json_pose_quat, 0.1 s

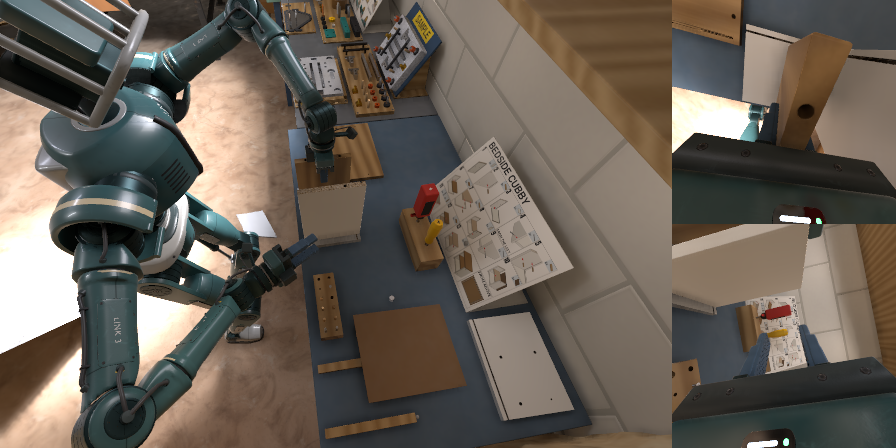R 410 -201 1031, 86 51 0, -1 2 100, 42. L 467 36 1010, 0 0 -100, 3 -100 0, 16. Base. Camera 409 -572 1712, 8 53 -85, 99 -14 1
{"right": {"position": [0.410, -0.201, 1.031], "rotation": [0.357, 0.344, 0.618, 0.610], "gripper": 0.042}, "left": {"position": [0.467, 0.036, 1.010], "rotation": [0.002, -1.000, -0.013, 0.000], "gripper": 0.016}, "base": [0.000, 0.000, 0.000]}

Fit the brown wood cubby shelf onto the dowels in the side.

{"right": {"position": [0.414, -0.201, 1.029], "rotation": [0.355, 0.346, 0.619, 0.609]}, "left": {"position": [0.471, 0.036, 1.008], "rotation": [0.004, -1.000, -0.010, 0.004], "gripper": 0.000}}
